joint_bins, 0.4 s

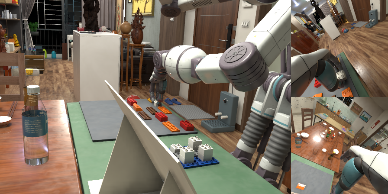R joints 74 47 -46 119 54 -101 53, 639 -187 513, 0 0 -100, 100 0 0, 119, tips 21 -14 152, 30 130 154, 6 130 155. L joints 50 16 -80 95 51 -51 -9, 458 -234 34, 0 -2 -100, -13 99 -2, 29, tips 21 -31 153, 34 -81 155, 9 -82 155. Torso joints 566. Camera 779 1088 398, -19 -95 -25, -98 18 5

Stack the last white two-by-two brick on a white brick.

128 128 128 128 128 128 128 255 128 128 128 128 128 128 128 128 128 128 128 128 129 128 127 128 24 131 103 121 126 140 124 127 136 124 128
